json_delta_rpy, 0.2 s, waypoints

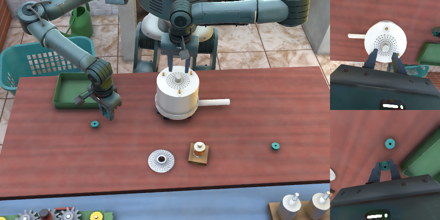R 435 -197 48, -1 0 -100, -57 -82 0, 25. L 346 35 212, 0 1 -100, -1 -100 -1, 41. Base. Camera 1194 72 1053, -62 -6 -78, -11 99 1

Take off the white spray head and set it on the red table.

{"right": {"position": {"x": 0.0, "y": 0.0, "z": -10.0}, "rotation": {"roll": 0.0, "pitch": 0.1, "yaw": 0.0}, "grip": 0.16}, "left": {"position": {"x": 0.2, "y": 0.0, "z": 0.0}, "rotation": {"roll": 0.4, "pitch": -0.1, "yaw": 0.4}}, "base": {"forward": -0.3, "left": -0.3, "turn_left": 0.0}}
